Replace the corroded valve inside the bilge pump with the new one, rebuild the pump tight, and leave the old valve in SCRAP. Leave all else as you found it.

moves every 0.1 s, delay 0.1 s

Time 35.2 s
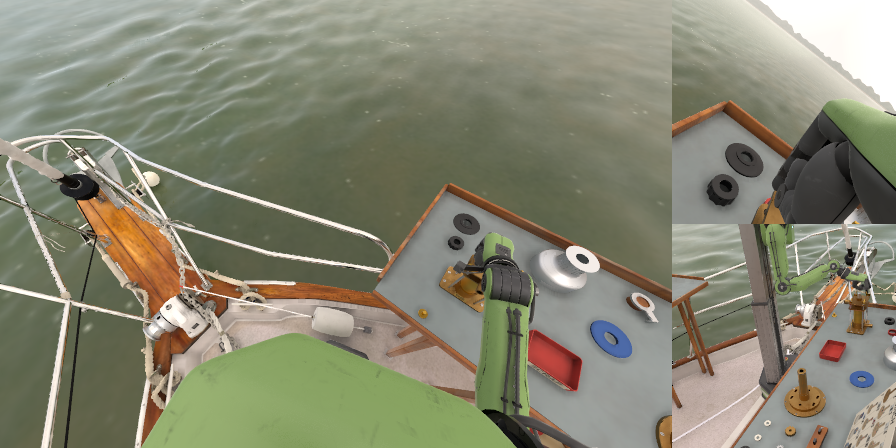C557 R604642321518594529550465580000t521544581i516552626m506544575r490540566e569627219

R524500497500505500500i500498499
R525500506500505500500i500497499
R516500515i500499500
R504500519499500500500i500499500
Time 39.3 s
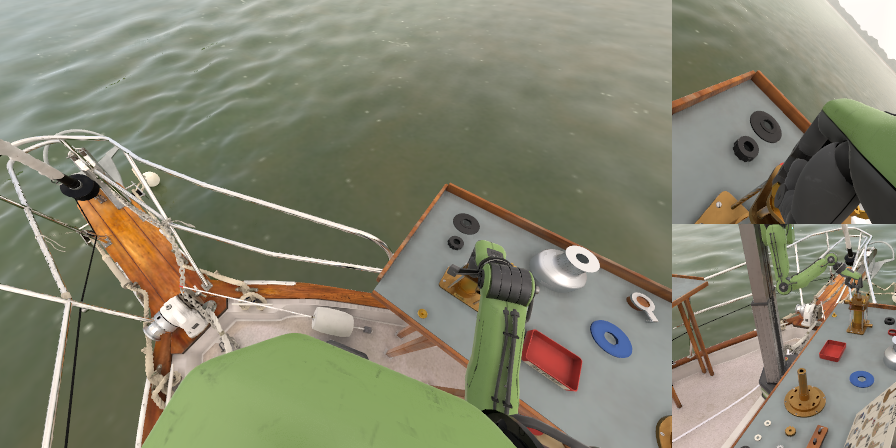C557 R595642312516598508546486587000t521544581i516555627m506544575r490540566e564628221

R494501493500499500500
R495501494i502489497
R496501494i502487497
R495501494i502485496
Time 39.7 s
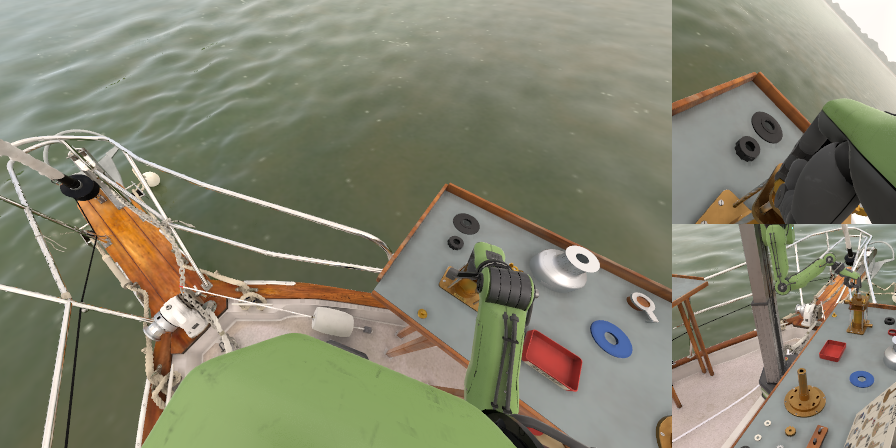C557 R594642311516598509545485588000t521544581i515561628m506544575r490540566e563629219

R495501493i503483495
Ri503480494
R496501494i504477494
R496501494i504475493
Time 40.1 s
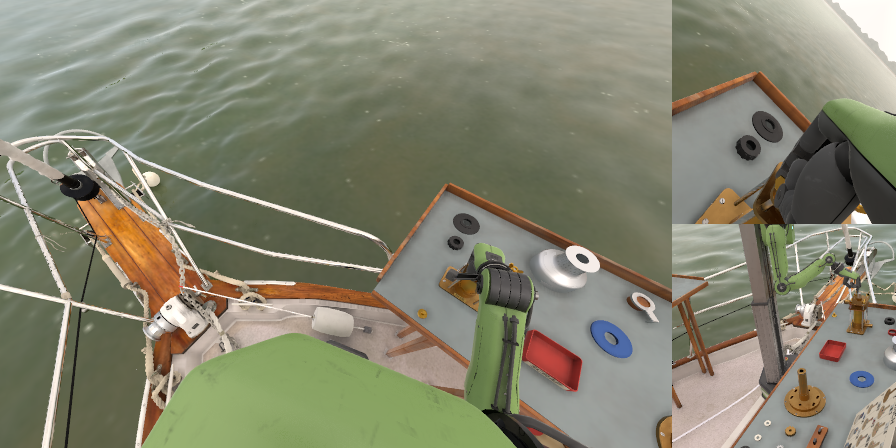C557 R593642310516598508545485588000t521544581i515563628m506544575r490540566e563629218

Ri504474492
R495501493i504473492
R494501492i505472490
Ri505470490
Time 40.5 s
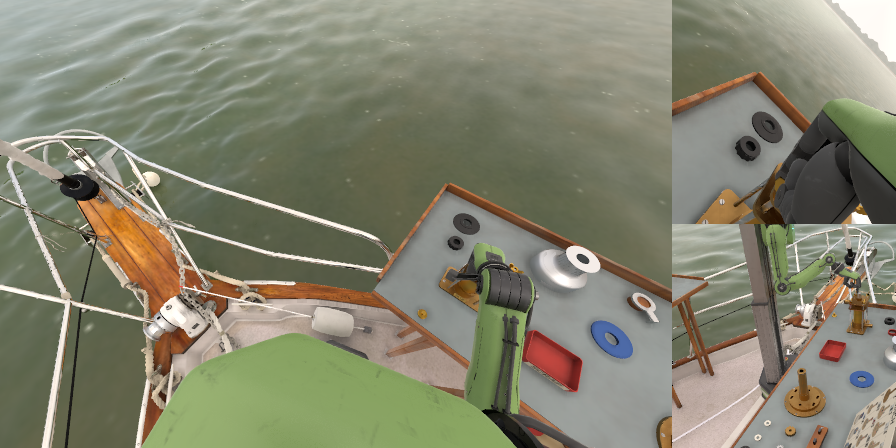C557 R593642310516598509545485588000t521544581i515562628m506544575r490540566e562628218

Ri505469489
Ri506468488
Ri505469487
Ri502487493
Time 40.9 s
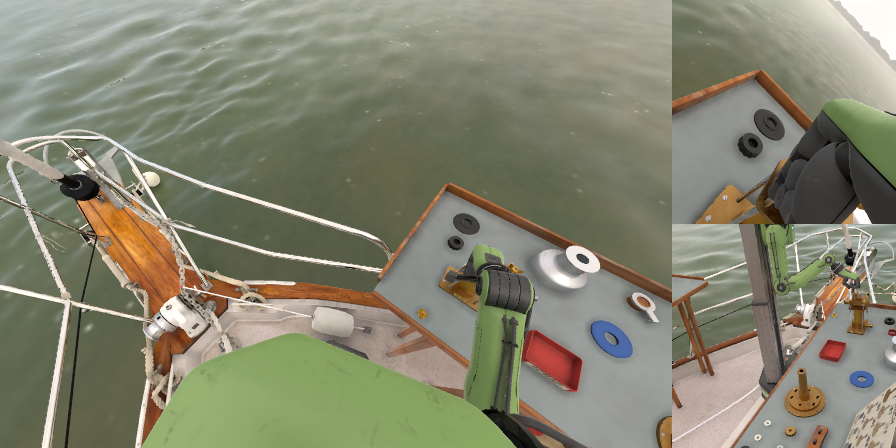C557 R593642309516598508546486588000t521543581i519539621m506544575r490540566e563629218

Ri499504502
Ri498511505
R502501503i498511505
R500500502
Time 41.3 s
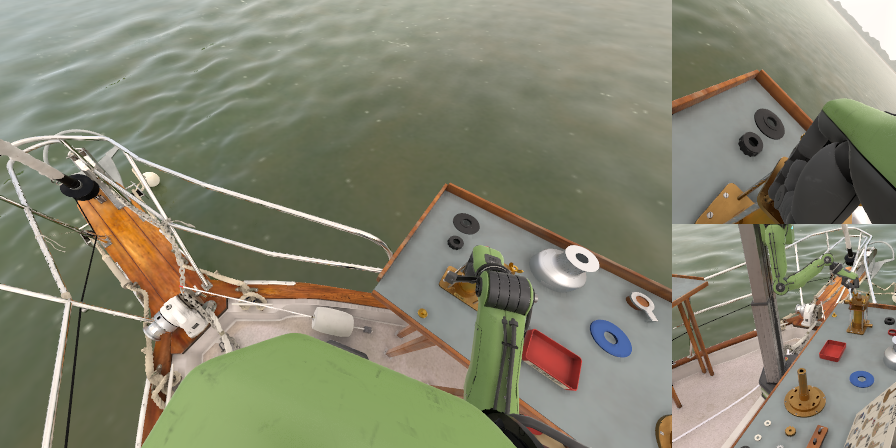C557 R592642309516598508546486588000t521543581i518544623m506544575r490540566e562629217

Ri499503501
R500500500i500502501
Ri500502501
hold
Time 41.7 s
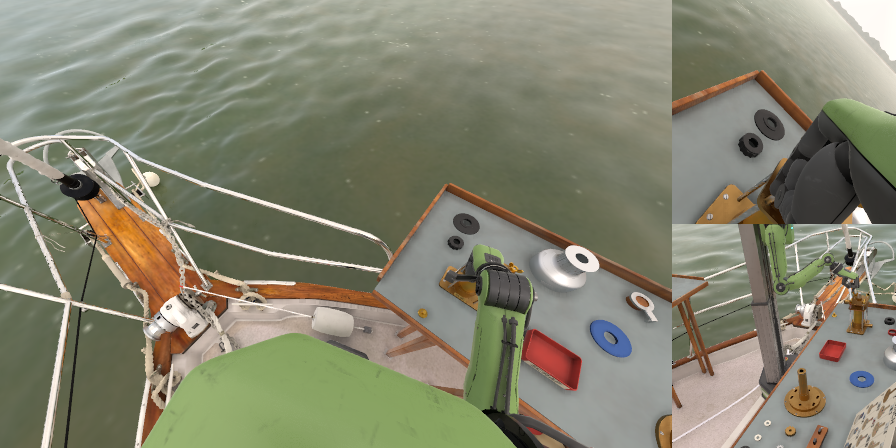C557 R593642310516598508545486588000t521544581i518547624m506544575r490540566e563629218

R501501494502501500500
R503502486505503500500
R509502484507504499500i499501500
R515501488508504499500
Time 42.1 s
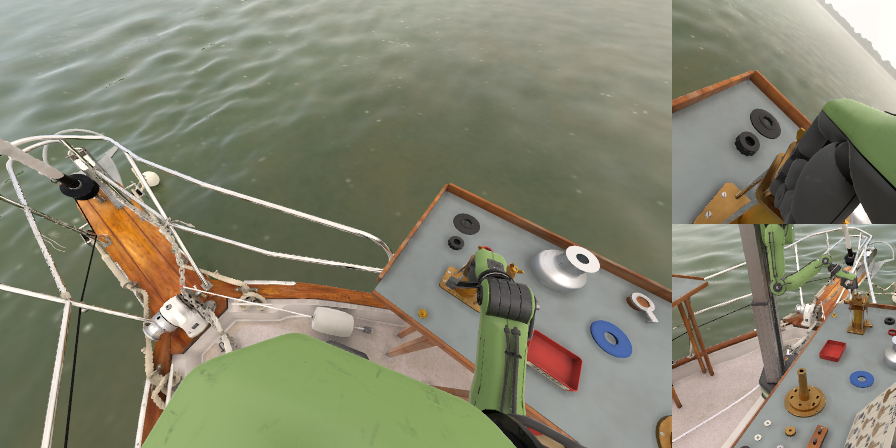C557 R594643306516598512548482586000t521544581i518547624m506544575r490540566e565628213

R517501495508503499500
R515502501508502500500
R509501503505501500500i500502501
hold
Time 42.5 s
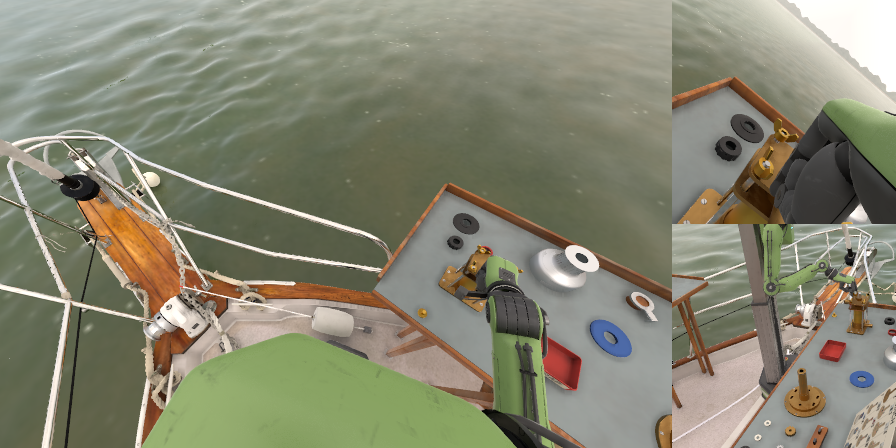C557 R600644305518596522551472581000t521544581i518546624m506544575r490540566e571624204

R501499500
hold
hold
hold
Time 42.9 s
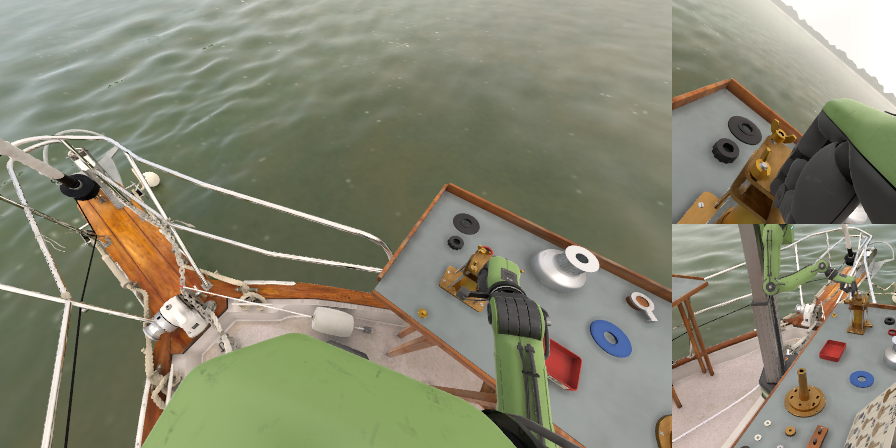C557 R601643305518596523551471581000t521544581i518548625m506544575r490540566e572623203

R499499500
R498499498
R499499498
R500499499501500500500
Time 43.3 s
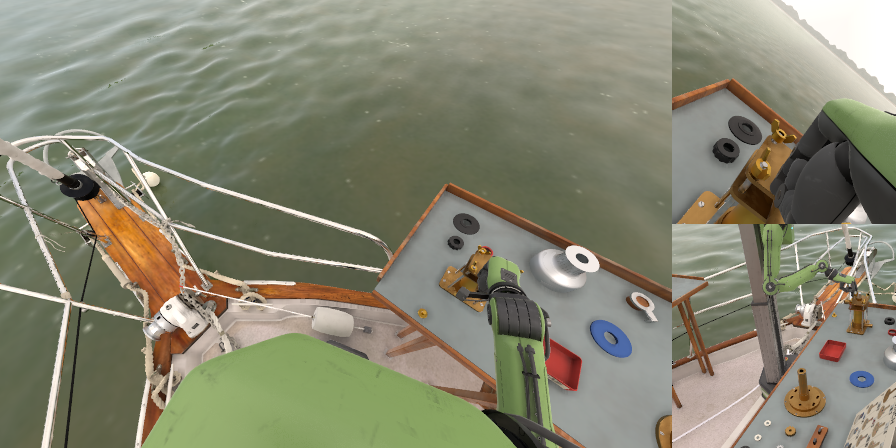C557 R600643305518596523551471581000t521544581i518548625m506544575r490540566e572623202

hold
hold
R502501505503499499500
R504501510505498499500
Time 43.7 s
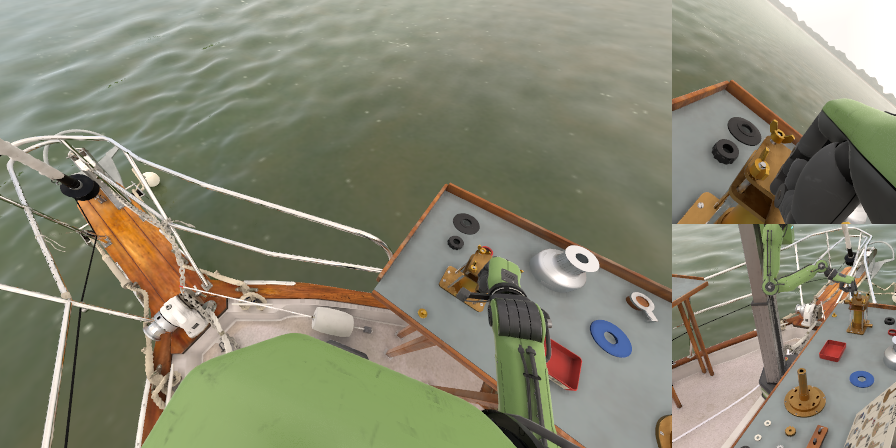C557 R600643305518596524551470581000t521544581i518548625m506544575r490540566e573623202

R506501513504499500500
R505500514502501500500
R498499516501499500500
R489499515500498500500
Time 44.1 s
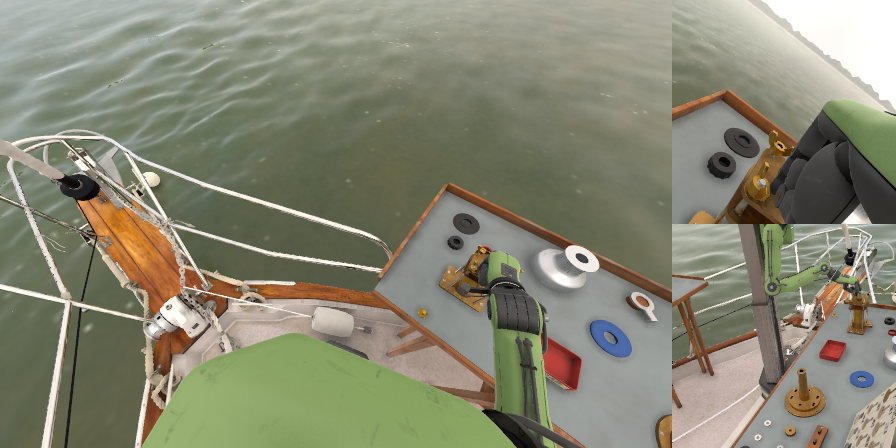C557 R602643311518594529550466580000t521544581i518548625m506544575r490540566e572624205

R481499508500496500500
R476500499500495500500
R478500489500496500500
R486499483i500497499
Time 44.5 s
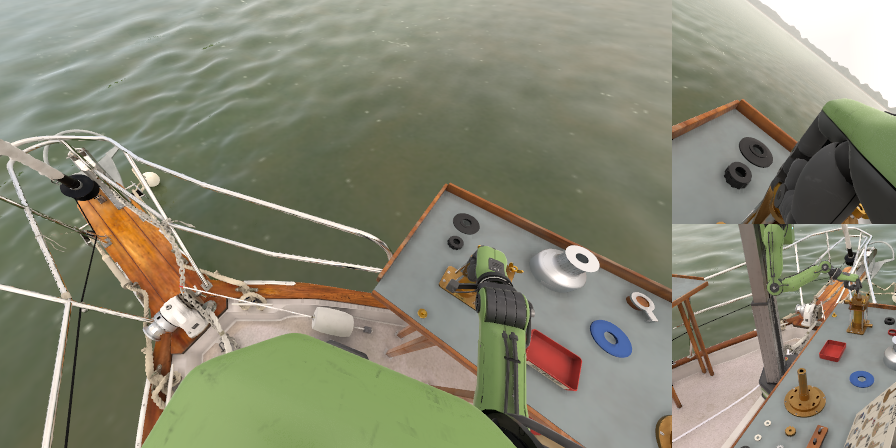C557 R594643313517594530545466582000t521544581i517551625m506544575r490540566e565627209

R501499483500500500500i500496499
R514500486500503500500
R523500495500504500500i500497499
R525501504500505500500
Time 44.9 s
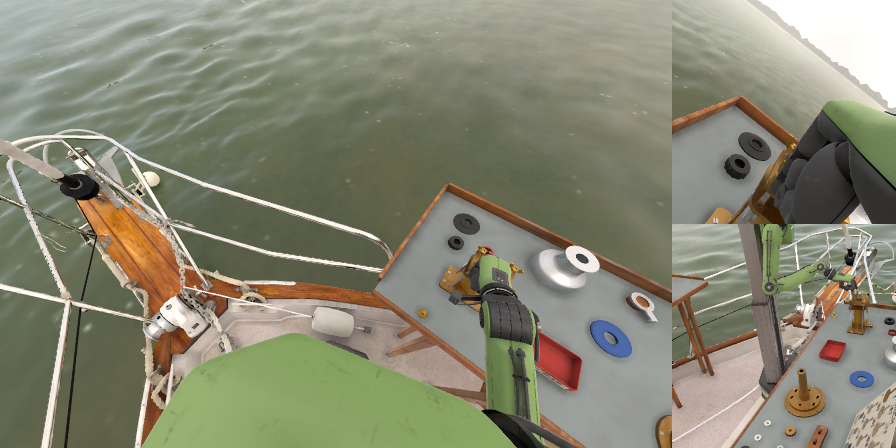C557 R597643307517594530547466581000t521544581i518546624m506544575r490540566e568625201

R519500513500504500500i500501500
R508499518i499502501
R494499517500498500500
R482499512500496500500i498508503
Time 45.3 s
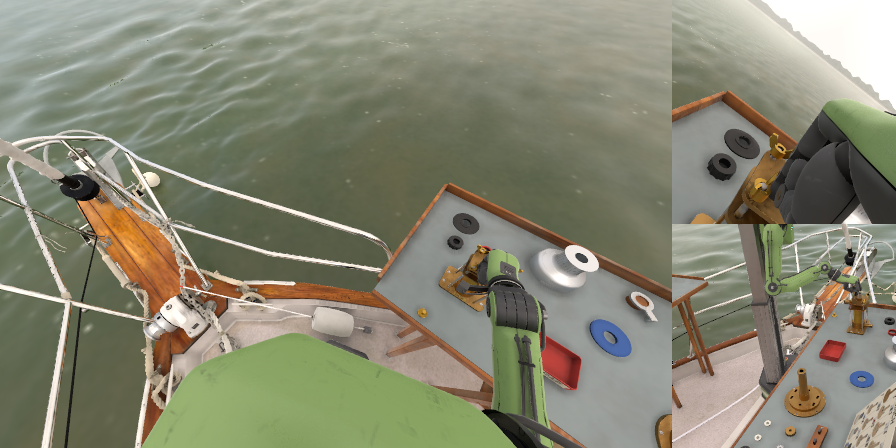C557 R602643312518594529550466580000t521544581i518543623m506544575r490540566e571624207

R475499503500495500500
R475499494500496500500
R484499486i500499500
R497499482i500495499
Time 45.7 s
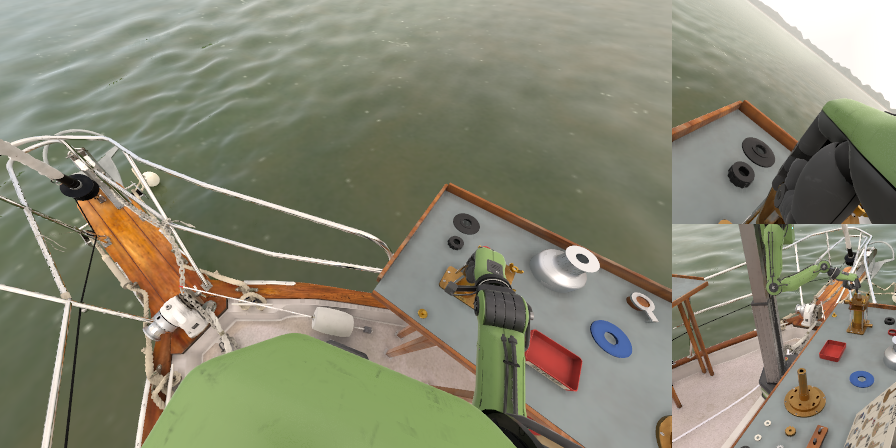C557 R593643311516594530545466582000t521544581i516553626m506544575r490540566e564627207

R512500485500502500500
R521500492500504500500i500496499
R524500502500505500500i500497499
R522500511500504500500
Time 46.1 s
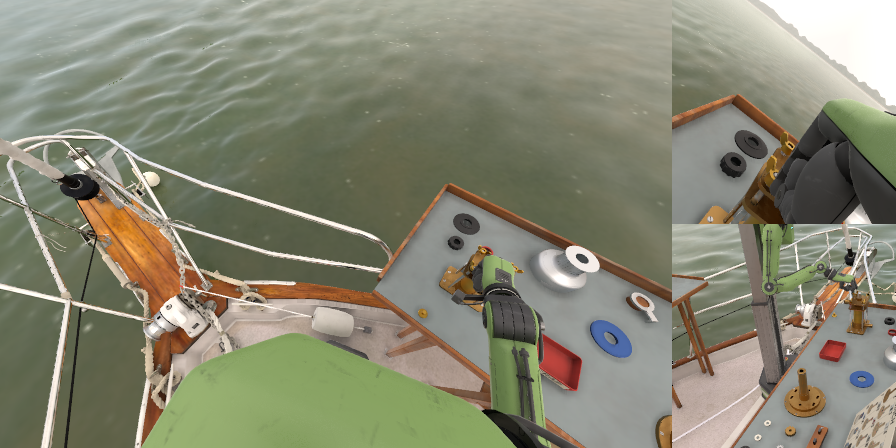C557 R598643307517594529548466581000t521544581i518545624m506544575r490540566e570624201

R511500517i500501500
R498499519500499500500i499505502
R485499514500497500500i499506502
R476499506500495500500i499504501
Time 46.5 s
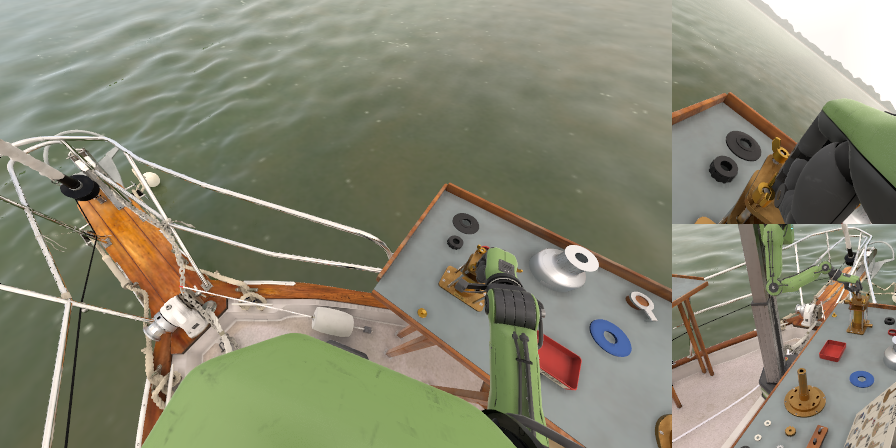C557 R600643313518594529549466580000t521544581i517547624m506544575r490540566e570625208

R475498495500495500500
R481499487500497500500i500501500
R494500483i499500500
R508500483500502500500i500501500
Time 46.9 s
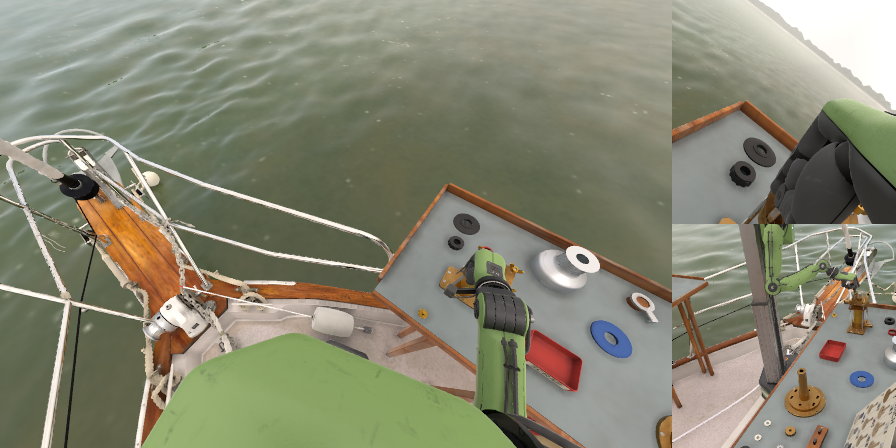C557 R593642310516594530545466583000t521544581i517548625m506544575r490540566e564627206

R520500491500504500500i499502500
R525500500500505500500i499501500
R522500510500504500500i499503501
R514499516500503500500i499503501
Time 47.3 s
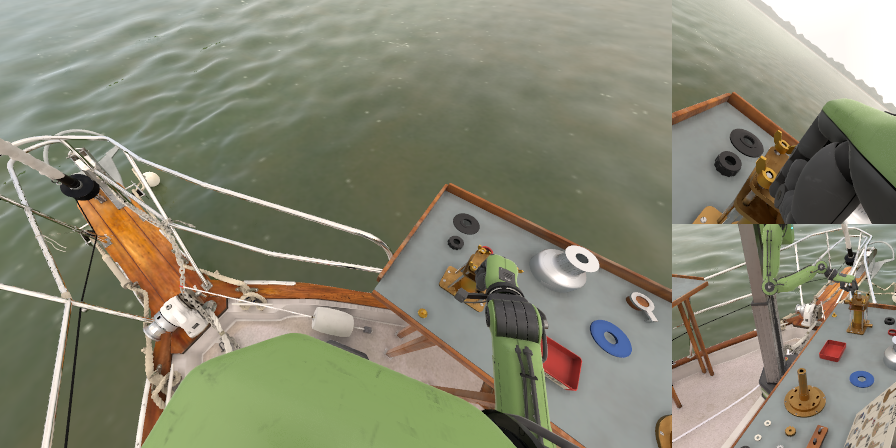C557 R600642307518594529549466580000t521543581i518544623m506544575r490540566e571623202

R500499518500500500500i498507502
R487499516500497500500i499505502
R478499508500495500500
R474499498500495500500i499504501
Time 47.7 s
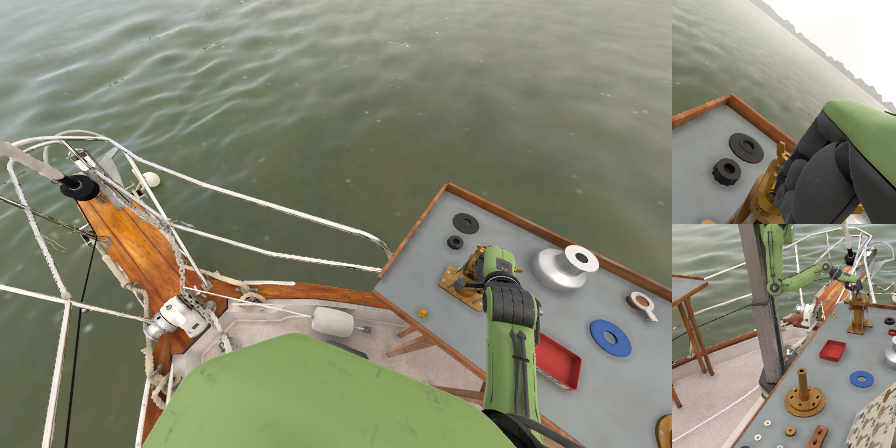C557 R599642313517594529548466581000t521544581i517549625m506544575r490540566e569626209

R479499489500496500500
R490499483i500501500
R505499484501501500500i500497499
R517500488500503500500i500495499
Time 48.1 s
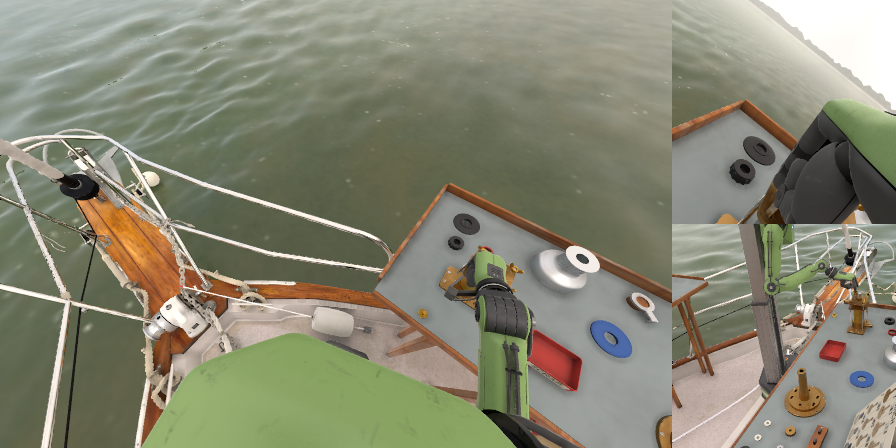C557 R593642309517594530545466582000t521544581i516556627m506544575r490540566e565626204

R525501497499505500500i500496499
R526501506500505500500i500498500
R518500515i499500500
R505500519i500501500
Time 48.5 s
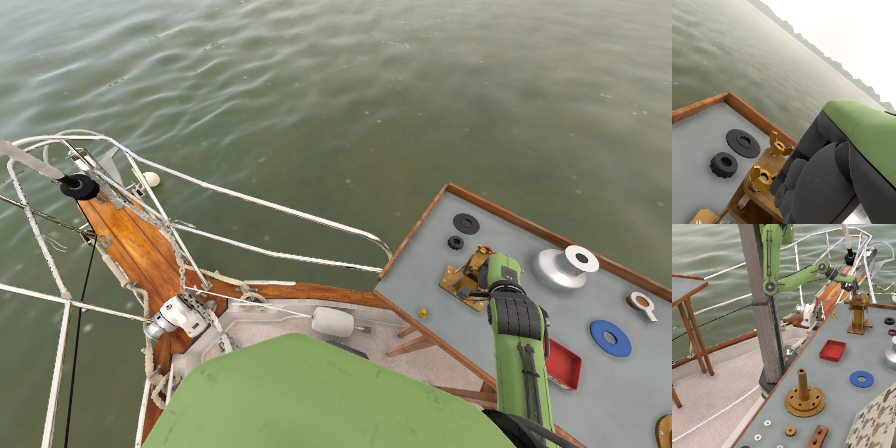C557 R602642309518594529550465580000t521544581i517548624m506544575r490540566e572623203

R489499515500498500500
R478499508500496500500
R476499497500495500500
R479500489500496500500i500501500
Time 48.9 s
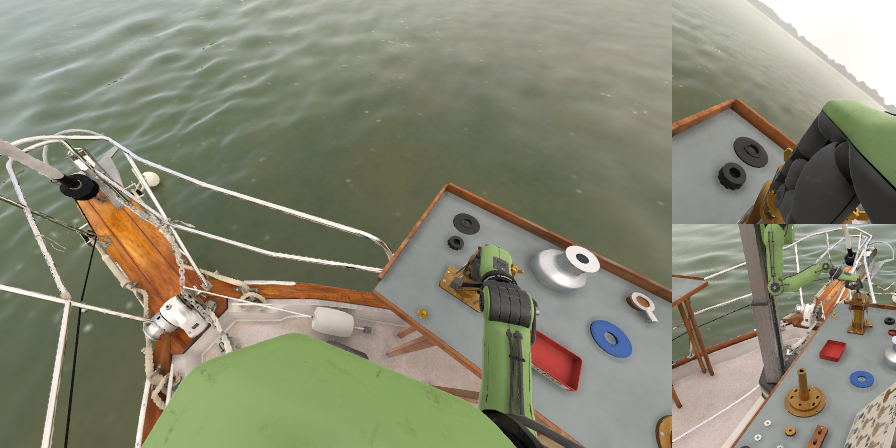C557 R597642313517594530547466581000t521544581i518546624m506544575r490540566e567626209

R490500484i500501500
R501500484500501500500
R511500488500502500500i500501500
R515501492500503500500i499503501
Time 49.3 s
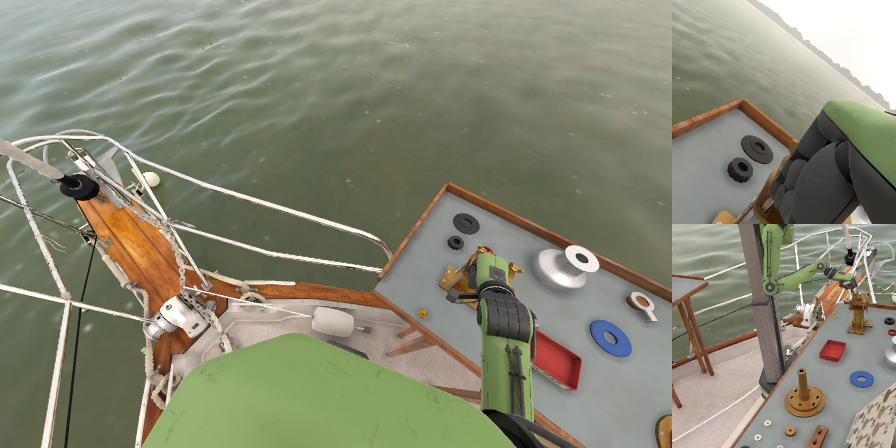C557 R594642307517594530546466582000t521543581i518545623m506544575r490540566e566626203

R514501496500503500500
R510500499i499504501
R506499501500501500500i500502501
R502499501
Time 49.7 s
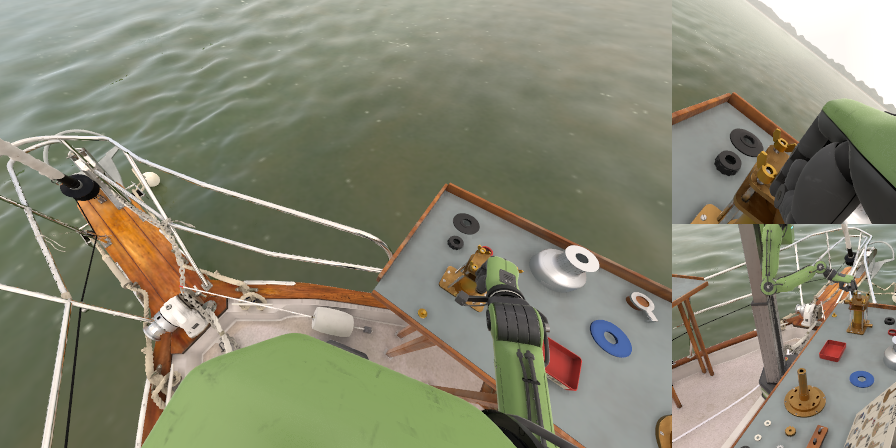C557 R599642306518594530548465581000t521543581i518546624m506544575r490540566e572622200

hold
hold
hold
hold
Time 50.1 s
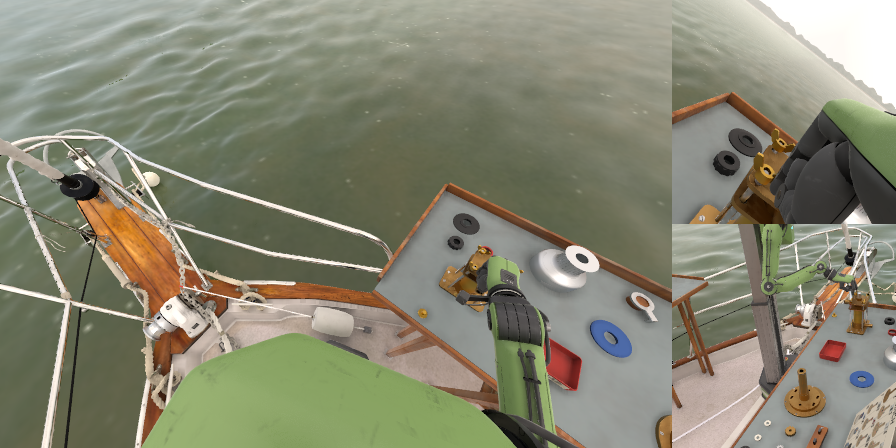C557 R599642306518594530549466580000t521544581i518547624m506544575r490540566e573622200

R498491498500501500500
R496482497
R499481497498502499500
R505485498496504499500
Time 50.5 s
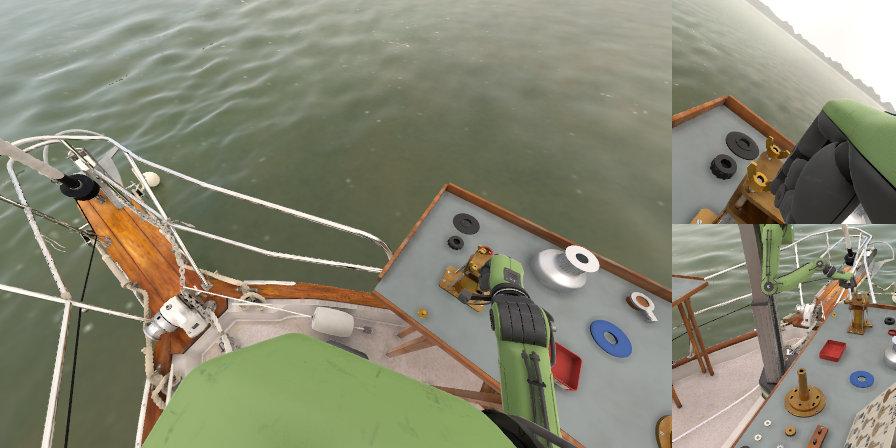C557 R599637305518594529549466580000t521544581i518547624m506544575r490540566e574622200

R511491499494504498500
R516497499491504498500
R521500498488505497500
R525499498486506497500
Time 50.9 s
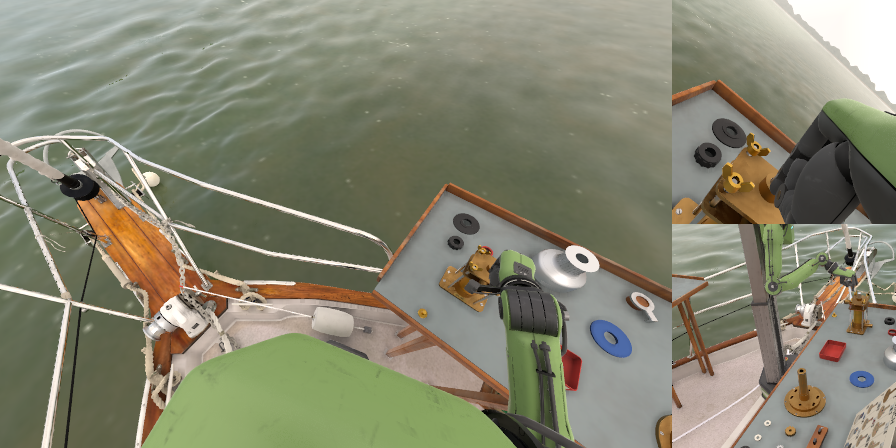C557 R604634304522596518554473580000t521544581i518547624m506544575r490540566e577622205

R523499498487505497500
R519501498489503497500
R513508498493501498500
R508514498496499499500
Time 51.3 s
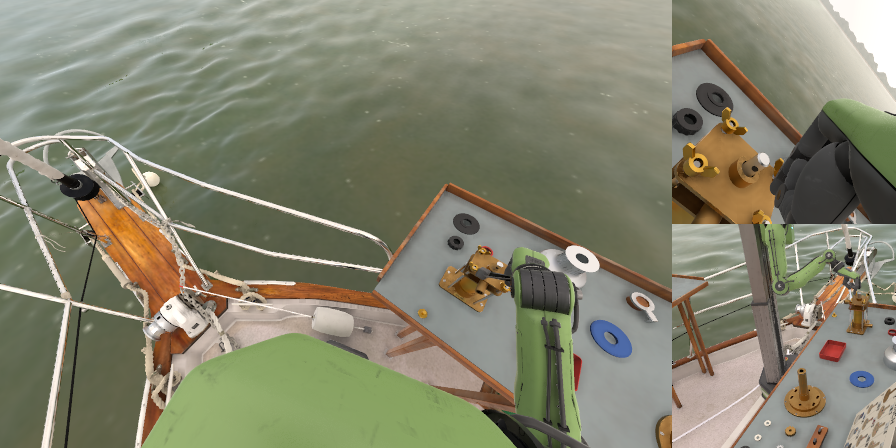C557 R613635302527596499557485580000t521544581i518547624m506544575r490540566e581621214

R504518498498497499500
R501517498499497500500
R497511496500498500500
R493504494500498500500
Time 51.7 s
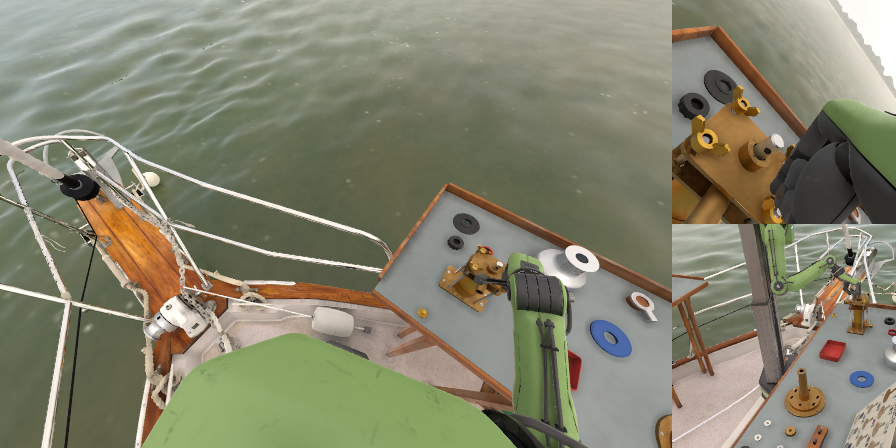C557 R614642301527596497555487583000t521544581i518547624m506544575r490540566e581621213

R492500492
R493499492500499500500
R493500492i500497499
R494500492i500495499
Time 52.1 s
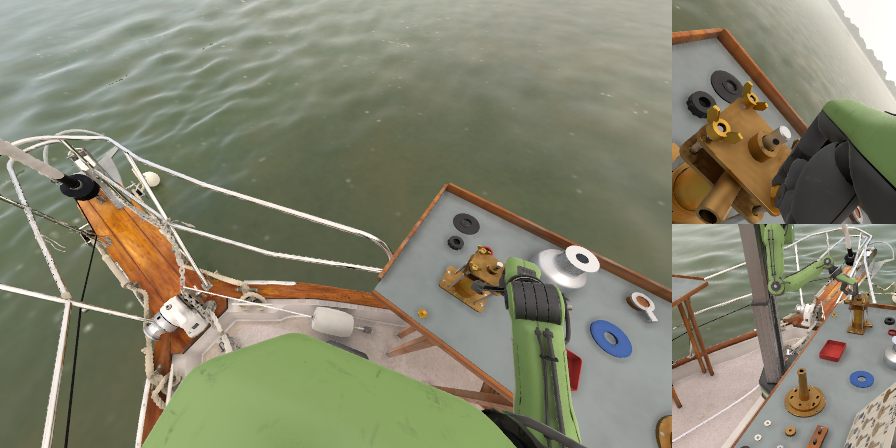C557 R612642299528596498553486584000t521544581i517555626m506544575r490540566e580621209

R494500493i500494498
R495500494500499500500i501490497
R495501494
R495501493i502486497
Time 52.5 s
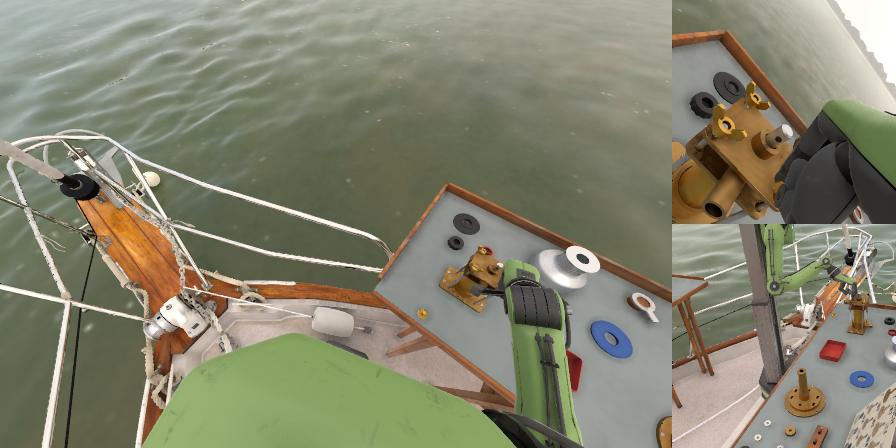C557 R610642297528596499552486584000t521544581i515560627m506544575r490540566e579621206

R495500493i502485496
R495500493i503482495
R495500493i503479494
Ri504476493
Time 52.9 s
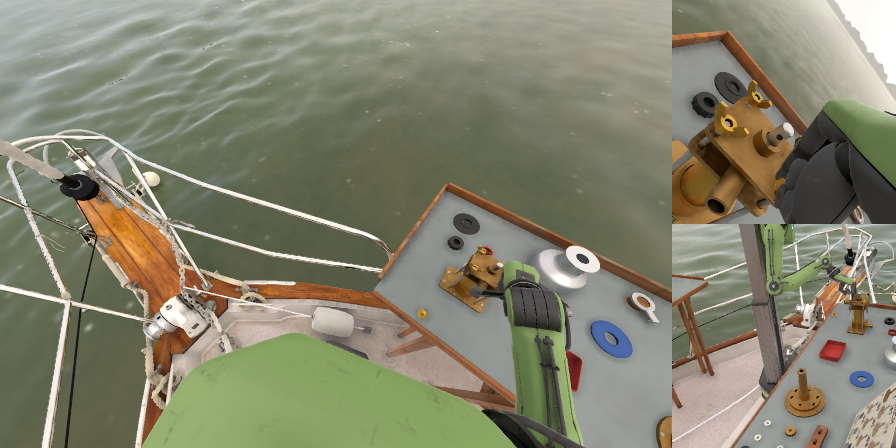C557 R610642297528596499552486584000t521544581i515562628m506544575r490540566e579620205

R495500493i504474492
R495500493499500500500i505473492
Ri505472491
R495500492i505471490
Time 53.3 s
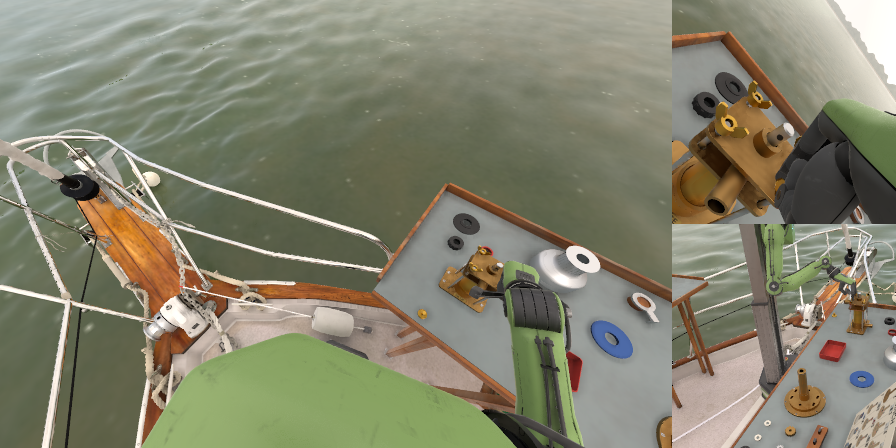C557 R609642296528596499551486585000t521544581i515561628m506544575r490540566e579620204

Ri505471490
R495500492i505472489
Ri503486493
Ri499503501
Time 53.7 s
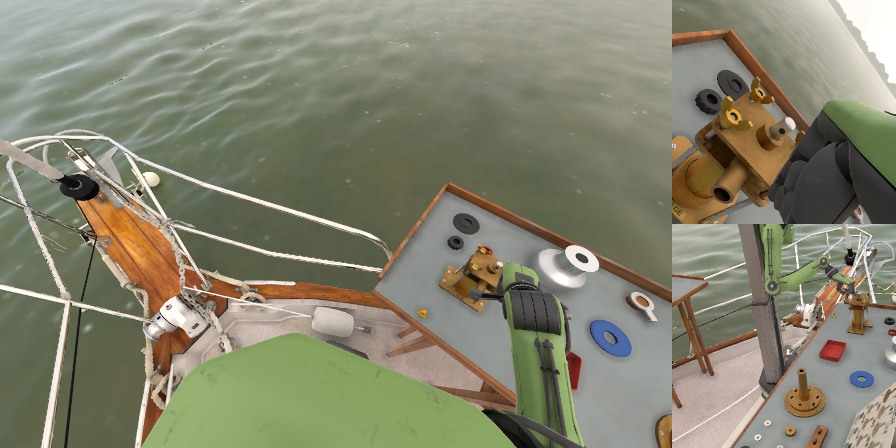C557 R609642296528596499552486585000t521542581i519538621m506544575r490540566e580620205

Ri498508503
Ri499508503
R499500501i499506502
R499500501i499505502
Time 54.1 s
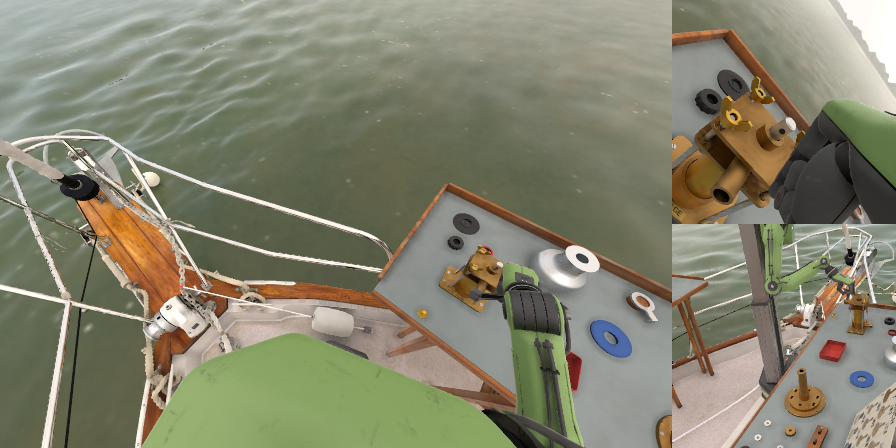C557 R609642295527596498552487585000t521543581i518544623m506544575r490540566e580620204

Ri500502501
hold
Ri500501500
hold
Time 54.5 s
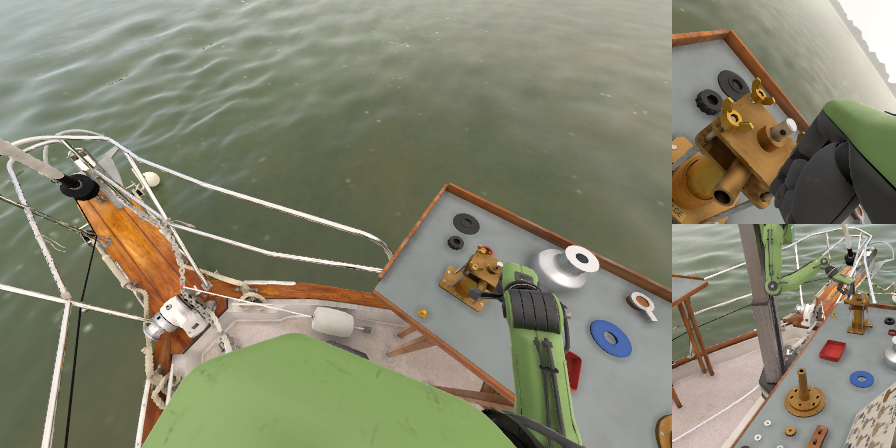C557 R609642296527596499552487585000t521544581i518547624m506544575r490540566e579621205

R501500496502502501500
R504501488505506502500i499500500
R508502484507509503500
R514502486508510504500
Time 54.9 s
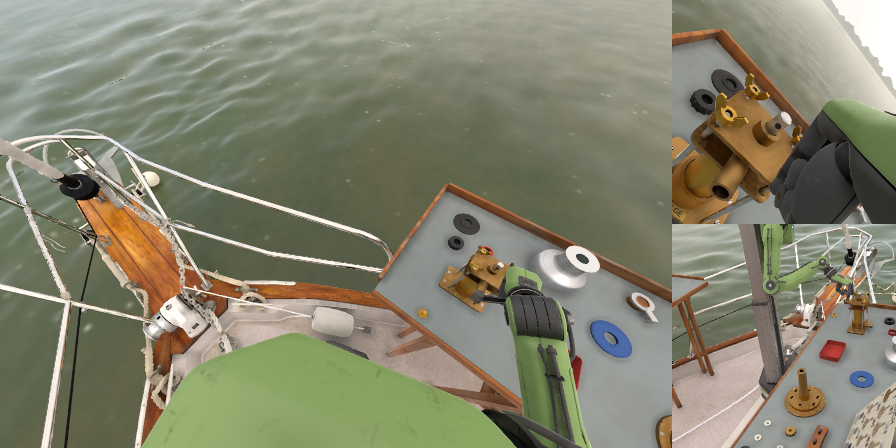C557 R610642293525597502557484581000t521544581i517548624m506544575r490540566e582619201

R517501492508510504500i500501500
R517501499508508503500
R512501503507506503500
R506500503i500499500
